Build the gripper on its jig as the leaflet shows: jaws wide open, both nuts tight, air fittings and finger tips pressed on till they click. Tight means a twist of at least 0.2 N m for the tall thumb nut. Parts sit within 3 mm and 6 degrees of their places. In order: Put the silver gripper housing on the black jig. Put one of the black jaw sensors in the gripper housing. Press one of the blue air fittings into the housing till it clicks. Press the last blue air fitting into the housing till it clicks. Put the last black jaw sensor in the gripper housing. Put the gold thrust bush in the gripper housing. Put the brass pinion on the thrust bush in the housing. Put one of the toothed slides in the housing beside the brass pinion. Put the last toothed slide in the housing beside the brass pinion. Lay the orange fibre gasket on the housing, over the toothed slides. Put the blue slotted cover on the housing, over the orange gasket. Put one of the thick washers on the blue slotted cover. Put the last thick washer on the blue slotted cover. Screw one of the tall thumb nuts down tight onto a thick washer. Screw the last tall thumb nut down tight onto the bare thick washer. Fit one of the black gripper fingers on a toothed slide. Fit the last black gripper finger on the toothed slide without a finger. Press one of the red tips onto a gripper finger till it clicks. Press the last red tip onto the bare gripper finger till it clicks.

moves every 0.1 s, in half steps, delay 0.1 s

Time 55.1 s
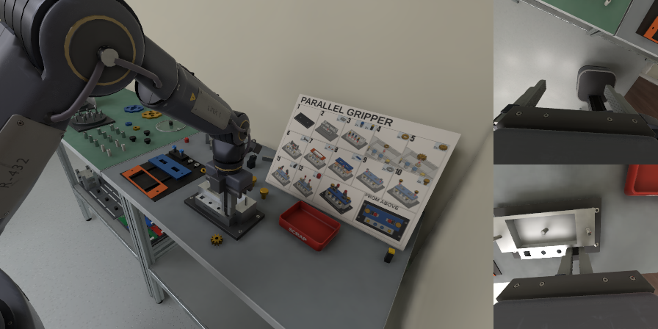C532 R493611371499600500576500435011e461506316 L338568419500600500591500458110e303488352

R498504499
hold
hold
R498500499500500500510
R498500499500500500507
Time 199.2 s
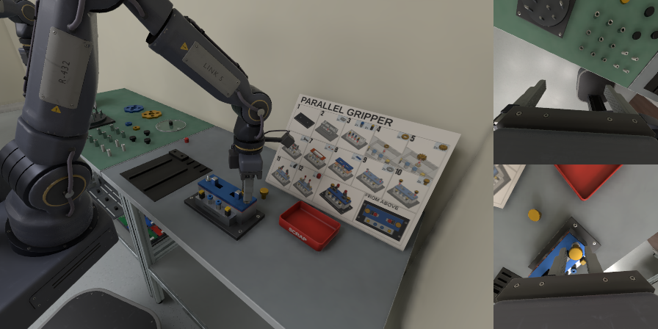C532 R504600375500600500523500403033e450490353 L329568477500600500593500464110e298488409

R498500499500384500500
R498500499500384502500
R500498498500384502500
R500498498502386500500
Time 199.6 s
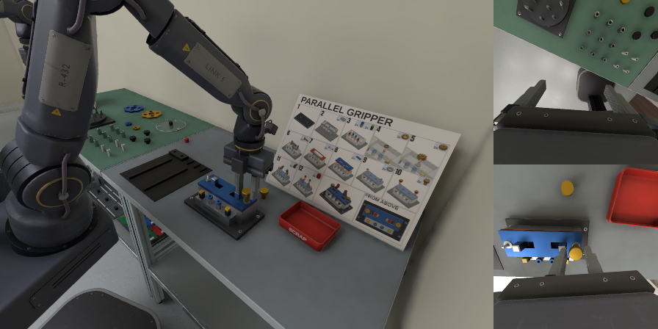C532 R504601375499600500588501453033e451491350 L329568477500600500593500464110e298488409

R500498498502386500500
R498498499500386500500
R498498500500384500500
R498500500502384500500
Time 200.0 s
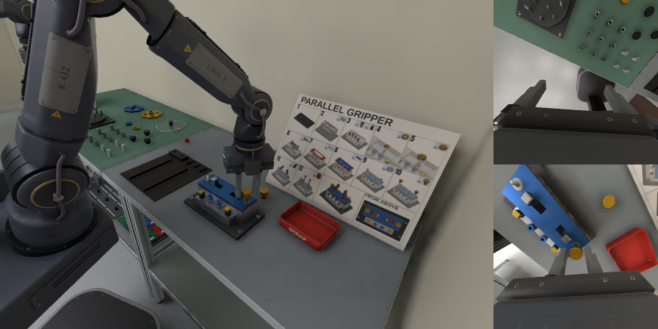C532 R504600375499600500594501534033e451491348 L329568477500600500593500464110e298488409

R500500498502386500500
R500498498500386500500
R498498499500384500500
R498498499502386500500
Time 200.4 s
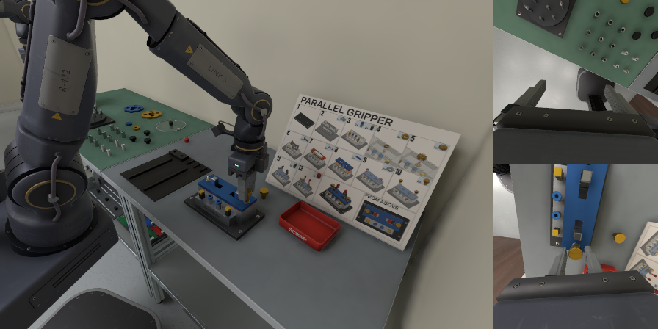C532 R504600375500600500538501593033e452491346 L329568477500600500593500464110e298488409

R500498498502410500467
R500498498500456500500
R498500499500488500500
hold
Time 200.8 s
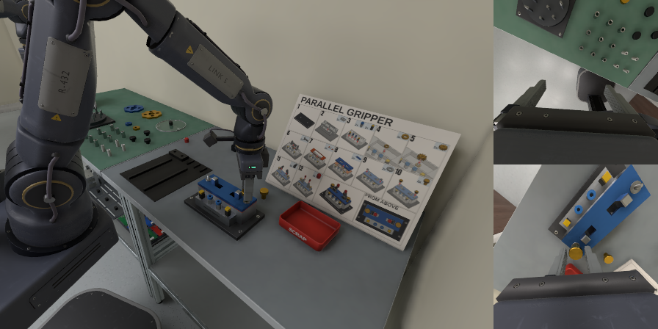C532 R504600375500600500487500599033e452491345 L329568477500600500593500464110e298488409

hold
hold
hold
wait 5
R498498499500546500500
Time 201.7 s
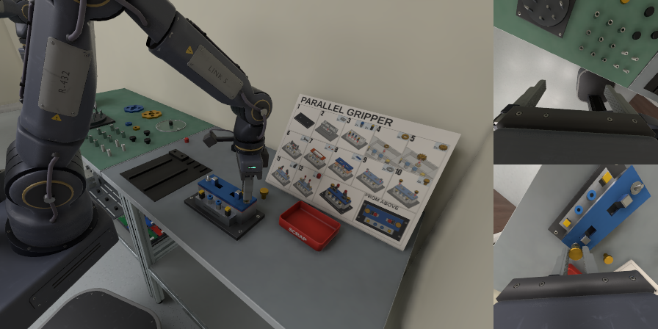C532 R504601375500600500487500599025e452491345 L329568477500600500593500464110e298488409

R498498499500592500500
R498498499500612500500
R498498499498614500500
R498498499498616500500
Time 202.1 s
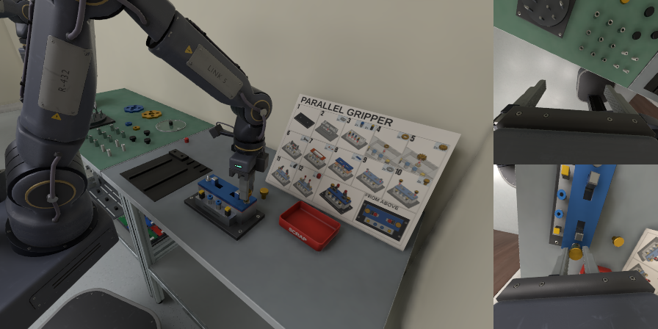C532 R504601375500600500548500588025e452491346 L329568477500600500593500464110e298488409

R498498499498616500500
R498498499498614500500
R498498499498612500500
R498498499498612500500
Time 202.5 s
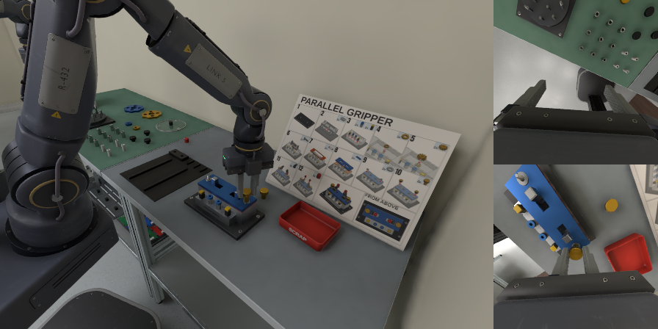C532 R504601375500600500598500522025e451491347 L329568477500600500593500464110e298488409

R498498499500614500500
R498498499500616500500
R498498499500614500500
R498498499500614500500
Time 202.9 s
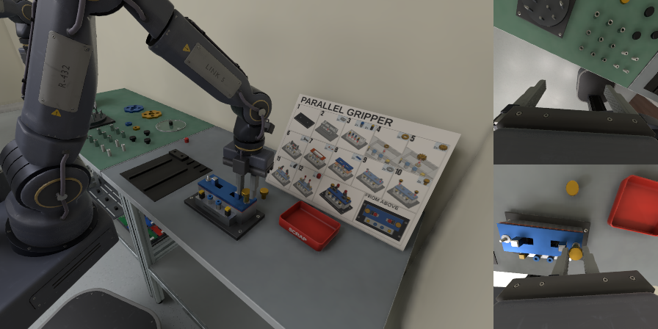C532 R504601375500600500582500443025e451491349 L329568477500600500593500464110e298488409

R498498499500614500500e495498520
R496498499500614500500
R496498499500612500500
R496498499500616502500
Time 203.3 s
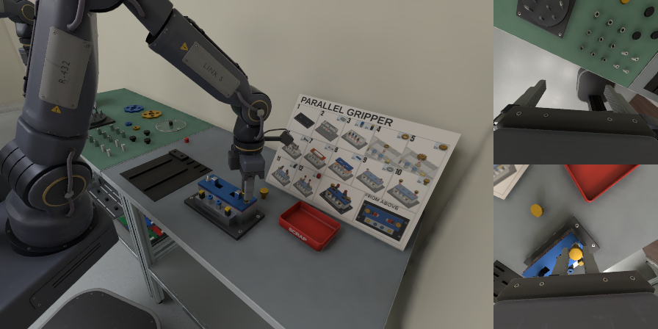C532 R504601375500600500513500401025e450490352 L329568477500600500593500464110e298488409

R496498499499616502500
R496498499498614500500
R496498499498614500500
R496498499498616500500
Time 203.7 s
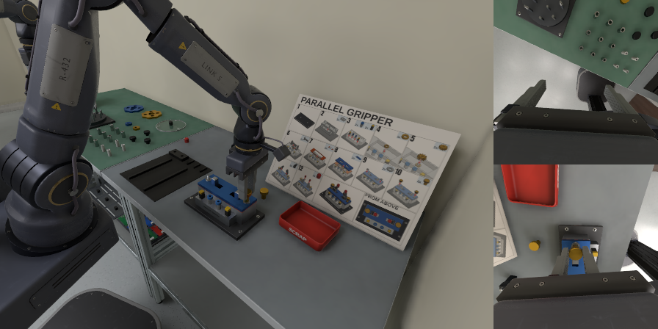C532 R504601375500600500435500424025e449490356 L329568477500600500593500464110e298488409

R496498499500614500500
R496498499500614500500
R498498499498612500500
R498498499498614500500
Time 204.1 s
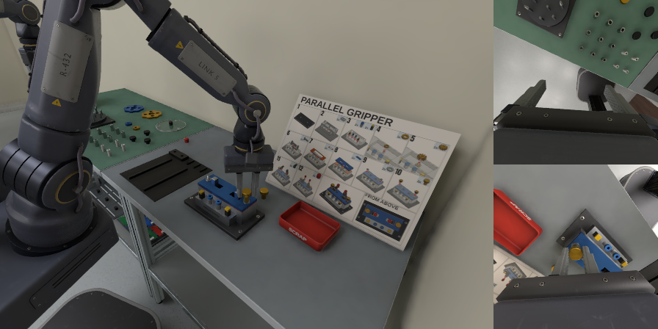C532 R504601375500600500400500497025e447490361 L329568477500600500593500464110e298488409

R496498499500614500500
R496498499500616500500
R498498499500612500500
R496498499499612502500e485518565
